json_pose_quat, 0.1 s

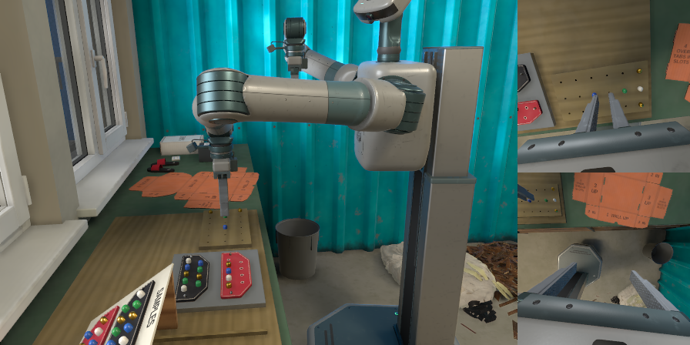R 325 -262 336, 0 0 -100, 0 -100 0, 128. L 528 118 72, -1 1 -100, 17 -98 -1, 24. Base. Camera 300 1240 537, 10 -95 -29, -99 -10 -3
{"right": {"position": [0.325, -0.262, 0.336], "rotation": [0.001, 1.000, 0.000, -0.001], "gripper": 0.128}, "left": {"position": [0.528, 0.118, 0.072], "rotation": [0.004, -0.996, -0.088, 0.003], "gripper": 0.024}, "base": [0.000, 0.000, 0.000]}

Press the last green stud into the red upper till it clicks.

{"right": {"position": [0.324, -0.263, 0.335]}, "left": {"position": [0.538, 0.068, 0.061], "rotation": [0.000, -0.996, -0.087, 0.001]}}
